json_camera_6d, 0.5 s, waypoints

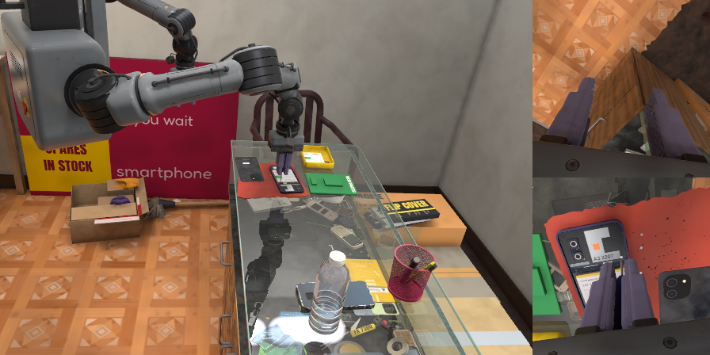R 49 -24 1450, -9 86 50, -97 3 -24, 9. L -296 -276 1746, -9 86 49, 82 -22 53, 50. Base. Camera 1723, 9 -86 -50
{"right": {"position": [0.049, -0.024, 1.450], "rotation": [0.223, 0.505, -0.833, -0.970, 0.033, -0.240], "gripper": 0.009}, "left": {"position": [-0.296, -0.276, 1.746], "rotation": [-0.562, -0.454, 0.692, 0.822, -0.216, 0.526], "gripper": 0.050}, "base": [0.000, 0.000, 0.000]}

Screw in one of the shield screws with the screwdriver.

{"right": {"position": [0.051, -0.025, 1.452], "rotation": [0.983, 0.159, -0.092, -0.159, 0.487, -0.859], "gripper": 0.000}, "left": {"position": [-0.295, -0.276, 1.747], "rotation": [-0.562, -0.454, 0.692, 0.822, -0.216, 0.526], "gripper": 0.050}, "base": [0.000, 0.000, 0.000]}
